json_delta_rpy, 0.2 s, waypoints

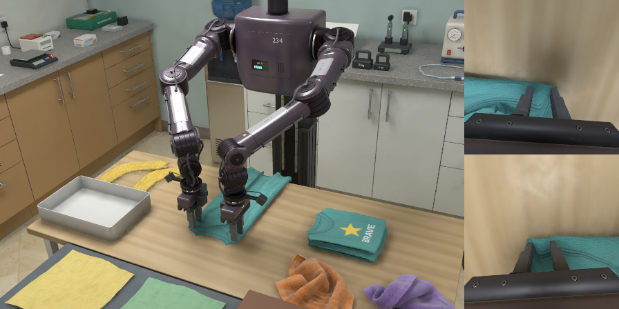R 572 -82 19, 0 0 -100, -100 1 0, 29. L 578 73 21, 0 0 -100, 100 0 0, 30. Base. Camera 1690 683 985, -77 -42 -47, -46 89 -5

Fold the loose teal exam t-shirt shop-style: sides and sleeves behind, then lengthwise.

{"right": {"position": {"x": 0.3, "y": 0.1, "z": -3.6}}, "left": {"position": {"x": 0.6, "y": -0.6, "z": -1.7}}, "base": {"forward": 0.1, "left": 0.0, "turn_left": 0.0}}
